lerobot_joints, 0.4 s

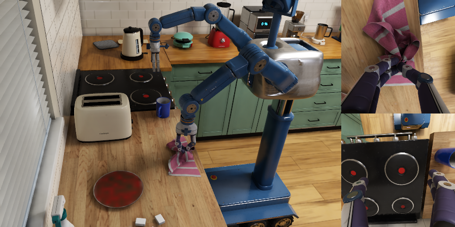R joints 135 0 60 0 -73 -90, 660 -225 203, 0 0 -100, 0 100 0, 126, tips 0 -75 146, 12 74 147, -12 74 147. L joints 131 21 78 -18 -51 -22, 606 379 60, 0 1 -100, -96 29 0, 0, tips 0 7 147, 12 -6 148, -12 -5 148. Torso joints 751. Camera 908 1398 931, -18 -82 -54, -98 19 5
{"right_j1.pos": 134.6, "right_j2.pos": 0.0, "right_j3.pos": 60.3, "right_j4.pos": 0.0, "right_j5.pos": -73.3, "right_j6.pos": -90.0, "right_grip.pos": 100, "right_thumb_x.pos": 0.0, "right_thumb_y.pos": -74.9, "right_thumb_z.pos": 145.6, "right_index_x.pos": 11.5, "right_index_y.pos": 73.6, "right_index_z.pos": 146.7, "right_middle_x.pos": -11.5, "right_middle_y.pos": 73.6, "right_middle_z.pos": 146.7, "left_j1.pos": 131.1, "left_j2.pos": 21.4, "left_j3.pos": 78.0, "left_j4.pos": -17.9, "left_j5.pos": -51.3, "left_j6.pos": -22.3, "left_grip.pos": 0, "left_thumb_x.pos": 0.0, "left_thumb_y.pos": 6.6, "left_thumb_z.pos": 146.9, "left_index_x.pos": 11.5, "left_index_y.pos": -6.4, "left_index_z.pos": 148.3, "left_middle_x.pos": -11.5, "left_middle_y.pos": -5.0, "left_middle_z.pos": 147.6, "t1.pos": 751.4}

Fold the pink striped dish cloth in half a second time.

{"right_j1.pos": 134.5, "right_j2.pos": 0.1, "right_j3.pos": 60.2, "right_j4.pos": 0.0, "right_j5.pos": -73.3, "right_j6.pos": -90.0, "right_grip.pos": 100, "right_thumb_x.pos": 0.0, "right_thumb_y.pos": -74.9, "right_thumb_z.pos": 145.6, "right_index_x.pos": 11.5, "right_index_y.pos": 73.6, "right_index_z.pos": 146.8, "right_middle_x.pos": -11.5, "right_middle_y.pos": 73.6, "right_middle_z.pos": 146.8, "left_j1.pos": 130.5, "left_j2.pos": 23.5, "left_j3.pos": 80.2, "left_j4.pos": -20.3, "left_j5.pos": -48.6, "left_j6.pos": -44.0, "left_grip.pos": 0, "left_thumb_x.pos": 0.0, "left_thumb_y.pos": -10.5, "left_thumb_z.pos": 138.5, "left_index_x.pos": 11.5, "left_index_y.pos": 8.4, "left_index_z.pos": 141.8, "left_middle_x.pos": -11.5, "left_middle_y.pos": 8.4, "left_middle_z.pos": 141.4, "t1.pos": 751.4}
